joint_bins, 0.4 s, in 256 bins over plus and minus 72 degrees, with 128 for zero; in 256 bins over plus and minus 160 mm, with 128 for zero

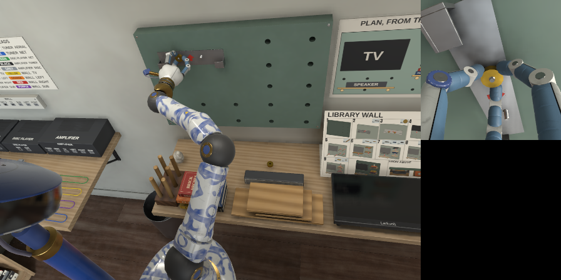R joints 29 47 82 90 -141 55 144, 752 167 554, 100 1 0, 0 -73 68, 23, tips 0 -18 146, 19 6 146, -13 16 146. Torso joints 494. Base. Camera -204 -298 1186, 63 28 -73, 22 -96 -18

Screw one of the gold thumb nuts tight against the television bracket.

127 122 121 128 132 124 113 15 128 128 128 127 129 128 126 126 128 128 128 128 128
